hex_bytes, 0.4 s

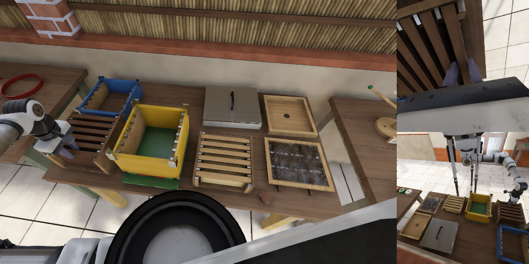R -472 582 325, 0 100 0, -14 0 -99, 26. Base. Head -15 54. Camera 709, 0 81 58, 100 0 0

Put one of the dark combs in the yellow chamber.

7FF802837800800800C39800800800800800
